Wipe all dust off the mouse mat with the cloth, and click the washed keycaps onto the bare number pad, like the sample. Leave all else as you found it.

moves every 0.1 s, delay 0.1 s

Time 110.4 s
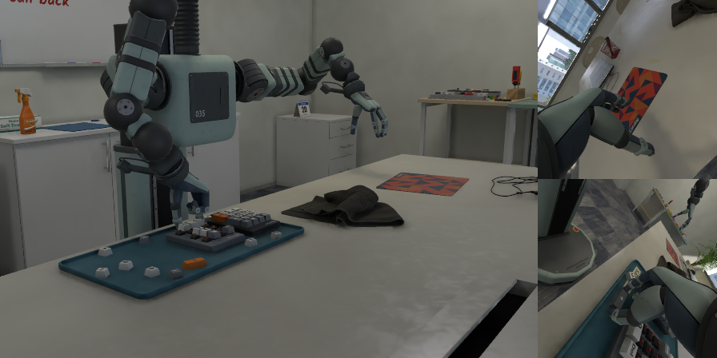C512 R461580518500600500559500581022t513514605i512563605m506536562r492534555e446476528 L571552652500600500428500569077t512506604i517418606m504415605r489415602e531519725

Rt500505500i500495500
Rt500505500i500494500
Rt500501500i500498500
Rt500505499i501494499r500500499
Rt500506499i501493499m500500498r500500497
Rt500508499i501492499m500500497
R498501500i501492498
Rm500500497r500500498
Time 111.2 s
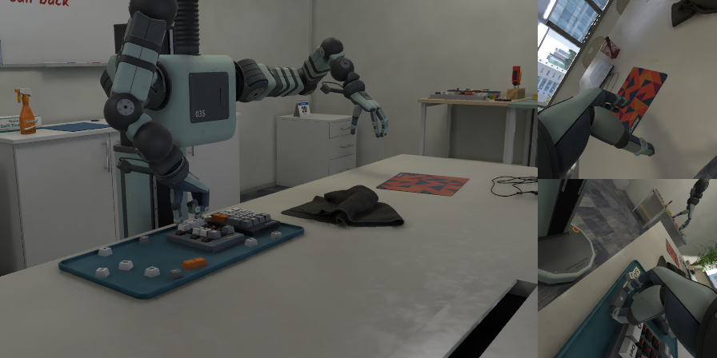C512 R461580518500600500559500581019t513517605i512560606m506536560r492534553e446476528 L571552652500600500428500569077t512506604i517418606m504415605r489415602e531519725

hold
R499499500
R499496500t501507499m500501498r500501498
R499488499501503500500
R500478497501507500500
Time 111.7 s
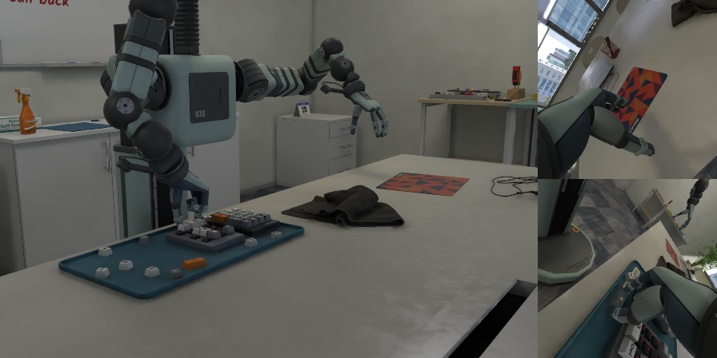C512 R461578518500600500559500581019t512517605i513560605m506537556r492534550e446475528 L571552651500600500428500569077t512506604i517418606m504415605r489415602e531519725

R501476491500516500500
R503481484500529500500
R505489478500538500500
R505495476500541500500
R505499476500542501500
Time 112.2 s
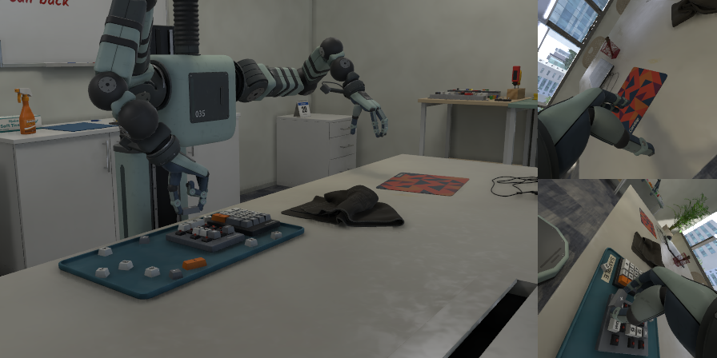C512 R463569511500600500589500545019t512517605i513560605m506537556r492535550e437468531 L570552651500600500428500569077t512506604i517418606m504415605r489415602e531519726

R505501477500542501500
R505502477500541500500
R505503477500541500500
R504503479500538500500
R504502482499533500500
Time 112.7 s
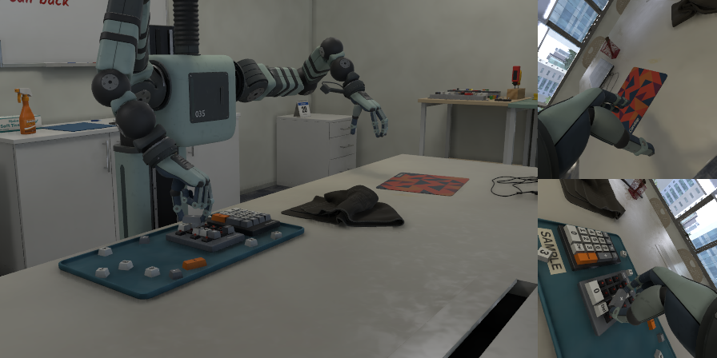C512 R466570498500600501596500471019t512517605i513560605m506537556r492535550e435464533 L571552651500600500428500569077t512506604i517418606m504415605r489415602e531519725

R503502486499526500500
R502502490500518500500
R500501494500511500500
hold
hold
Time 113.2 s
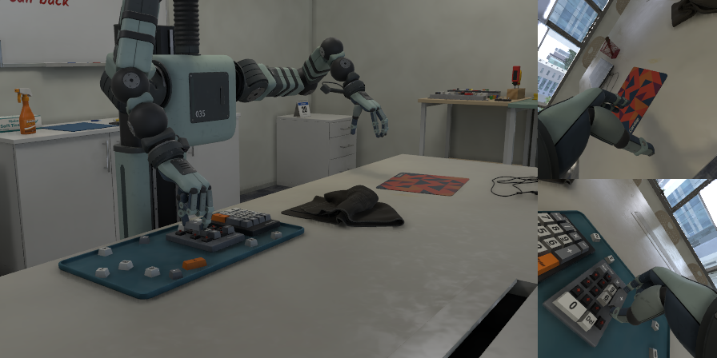C512 R468571492501600500579500439019t512517605i513560605m506537556r492535550e441463536 L571552651500600500428500569077t512506604i517418606m504415605r489415602e531519725

hold
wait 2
R499503499500501500500
R498506498500502501500
R498506499500502501500
R499505500500501500500
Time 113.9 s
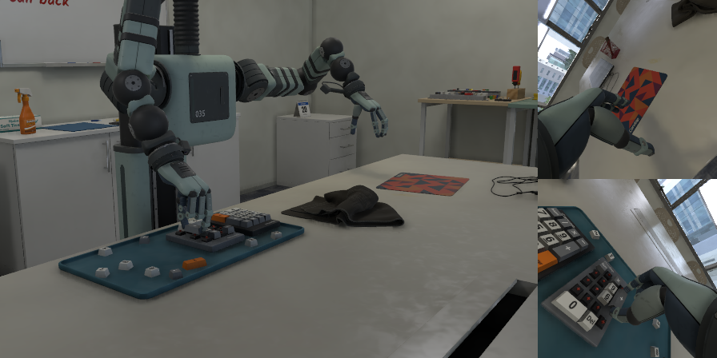C512 R467573491499600500578500437019t512517605i513560605m506537556r492535550e442464536 L571552651500600500428500569077t512506604i517418606m504415605r489415602e531519725

hold
hold
hold
Rt502507499i500494499
hold
hold
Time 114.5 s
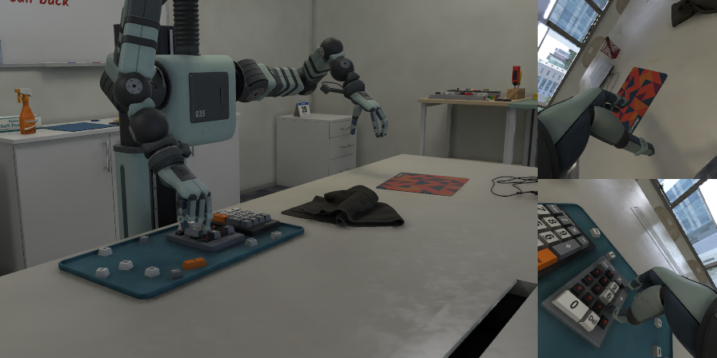C512 R467574491500600500578500437019t513517605i512560605m506537556r492535550e442465535 L571552651500600500428500569077t512506604i517418606m504415605r489415602e531519725

Rt500504500i501497500
Rt499500500i501500500
Rt499499500
Rt499499500i500501500
Rt500499500
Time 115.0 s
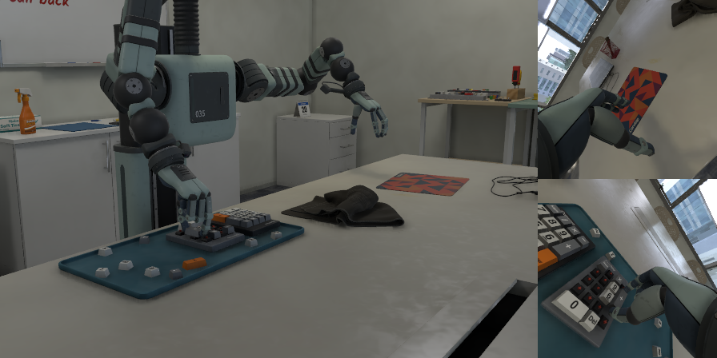C512 R467574491500600500578500437020t513516605i513561605m506537556r492535550e442465535 L571552651500600500428500569077t512506604i517418606m504415605r489415602e531519725

Rt500499500i500501500
Rt500495500i500505500
Rt500496500m500500503r500499503
Rm500500505r500499504
Ri500505500r500499504
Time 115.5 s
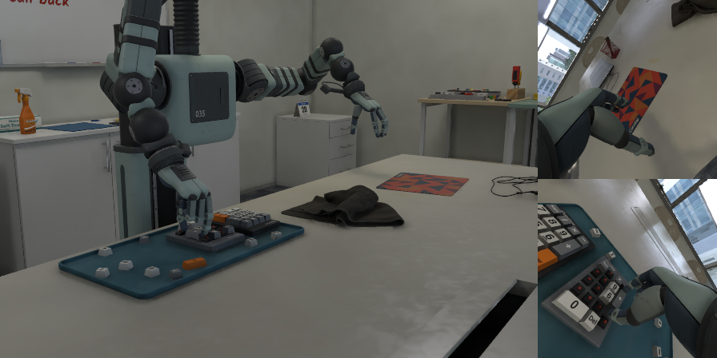C512 R467574491500600500578500437025t513512605i513563605m506537556r492534550e442465535 L571552651500600500428500569077t512506604i517418606m504415605r489415602e531519725

Ri500505500m500500504r500500503
Rt500500499i500505500
R500498500i500506500
R500496500r500500501
R499494500
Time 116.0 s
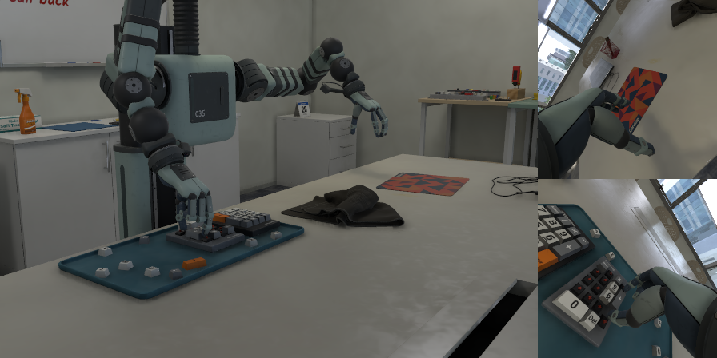C512 R468573491500600500578500437028t513511604i513567605m506537562r492534555e442465535 L571552651500600500428500569077t512506604i517418606m504415605r489415602e531519725

R499494500i500499500
R499495500
hold
Ri500499500
Ri500499500
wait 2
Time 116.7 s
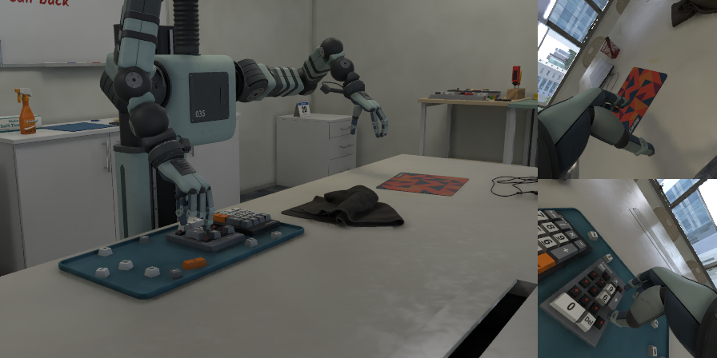C512 R468571491500600500578500437028t513511604i513567605m506537562r492534555e442463537 L571552651500600500428500569077t512506604i517418606m504415605r489415602e531519725

R495498490t500503500i500497500
R491497477t500507500i500493500
R486496464t500510500i500491500
R484497456t500502500i500498500
R482498452t500505500i500495499m500500498r500500498
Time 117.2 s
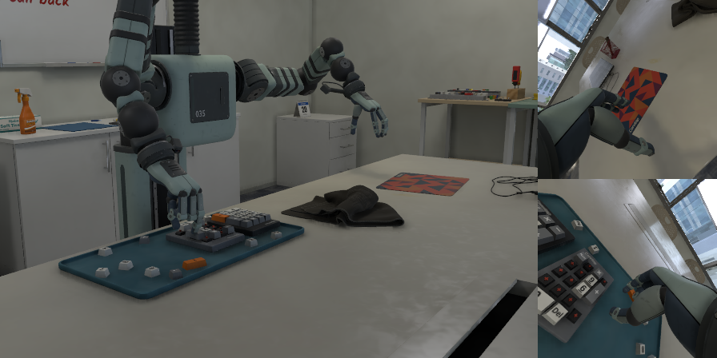C512 R464570480499600500578500437017t513518604i513560605m506537562r492534555e439465533 L571552651500600500428500569077t512506604i517418606m504415605r489415602e531519725

R482501453t500499500i500498500m499500500r500501500
R484503459t500503500i500496500r500500501
R487504468t500503500m500500501r500500501
R491503477
R494502485i500497500
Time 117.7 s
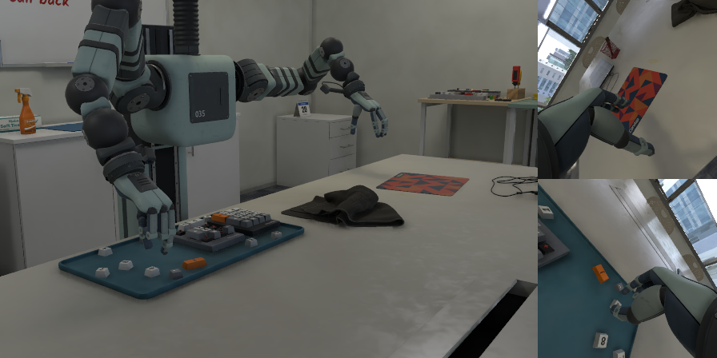C512 R456571459499600500578501437013t513521604i513557605m505537562r492534556e431476523 L570552651500600500428500569077t512506604i517418606m504415605r489415602e531519726

R497500493t500504499i500494499m500500498r500500498
R499500498500501499500t500501500i500499500m500500501r500499500
Rt500503500i500498500m500499500r500500499
Rt500499501i500503501m500500501r500500501
hold
Rt499499500
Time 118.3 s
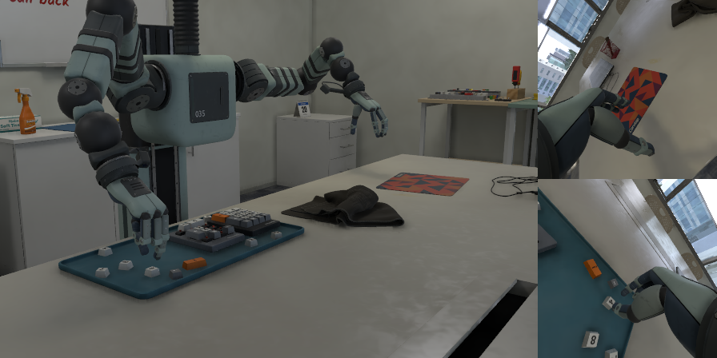C512 R455572456500600500577500437009t513524604i513554606m506536562r492534555e429479520 L570552651500600500428500569077t512506604i517418606m504415605r489415602e531519726

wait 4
R500498501
hold
hold
hold
R499507501
R499513501
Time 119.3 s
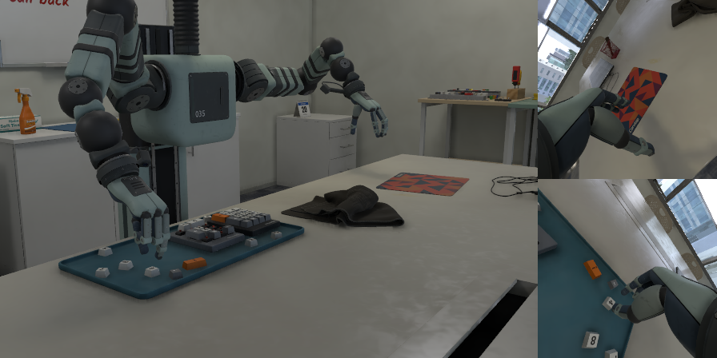C512 R455572456500600500577500437010t512523604i513556606m505537562r492534555e429478521 L571552651500600500428500569077t512506604i517418606m504415605r489415602e531519725

R499515500
R499513500
R499509501
R500505501
hold
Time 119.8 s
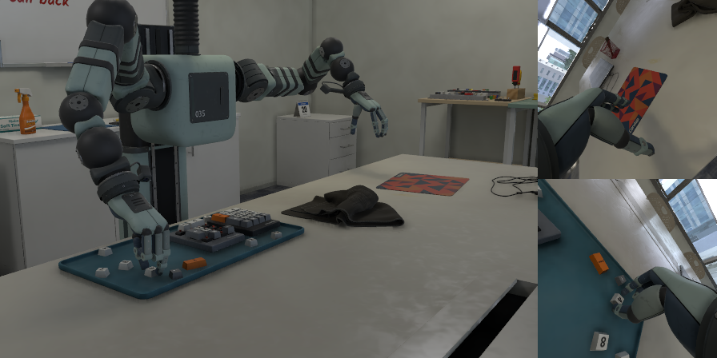C512 R455578456500600500577500437010t512523604i513556606m505537562r492534555e429483518 L571552651500600500428500569077t512506604i517418606m504415605r489415602e531519725

hold
hold
Ri499500499
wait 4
Rt500503500i500498500
Rt500504500i500497500
hold
Rt500504500i500497500
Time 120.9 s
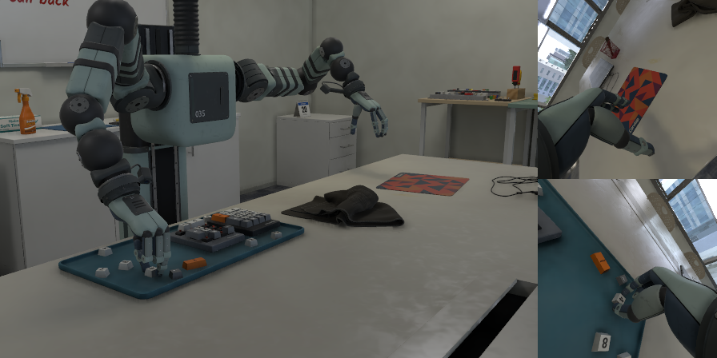C512 R455579456500600500577500437007t512525604i513554605m505537562r492534555e429483518 L571552651500600500428500569077t512506604i517418606m504415605r489415602e531519725

Ri500497500
Rt501500500i501500500
Rt501504499i501496499m500500499r500500499
Rm500500497r500500497
Rt500505499i500495499
Rm500500497
Rt500505499m500500497r500500498
Ri501495499r500500498
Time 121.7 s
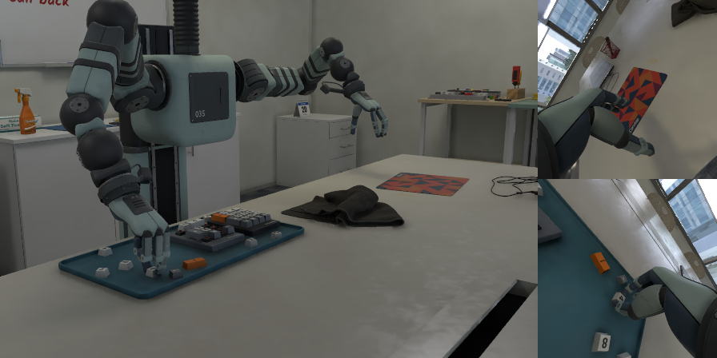C512 R455579456500600500577500437004t513528604i513552605m506537559r492534553e429483518 L571552651500600500428500569077t512506604i517418606m504415605r489415602e531519725

Rm500500497
R499498501
R499495501r500501499
R500487502500498500500
R501477504500496500500
